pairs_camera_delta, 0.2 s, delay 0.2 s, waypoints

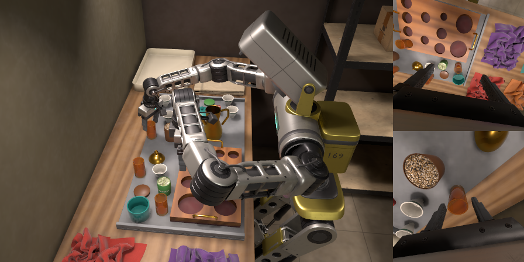R -206 -31 1548, -11 70 71, -59 53 -62, 60. L -36 72 1102, 0 76 65, -10 64 -76, 110. Base. Camera 1063, 0 -76 -65

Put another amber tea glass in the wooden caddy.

R: position x=+0 y=+5 z=+4 rotation rx=-0.1 ry=-0.2 rz=+0.1 grip=-23 | L: position x=+0 y=+0 z=+0 | base forward=-1 left=+0 turn_left=+0.0
